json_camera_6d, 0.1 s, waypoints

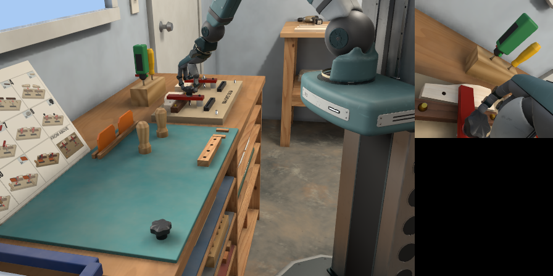R -66 -182 1437, 3 92 39, -70 -26 67, 25, tips 10 19 124, 20 74 125, 7 44 66. Base. Camera 1284, -3 -92 -39
{"arm": {"position": [-0.066, -0.182, 1.437], "rotation": [-0.714, 0.293, -0.636, -0.699, -0.259, 0.666], "gripper": 0.025, "thumb": [0.010, 0.019, 0.124], "index": [0.020, 0.074, 0.125], "middle": [0.007, 0.044, 0.066]}, "base": [0.000, 0.000, 0.000]}

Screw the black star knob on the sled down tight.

{"arm": {"position": [-0.066, -0.182, 1.437], "rotation": [-0.716, 0.296, -0.632, -0.698, -0.272, 0.662], "gripper": 0.013, "thumb": [-0.006, 0.029, 0.124], "index": [0.035, 0.066, 0.125], "middle": [0.007, 0.044, 0.068]}, "base": [0.000, 0.000, 0.000]}
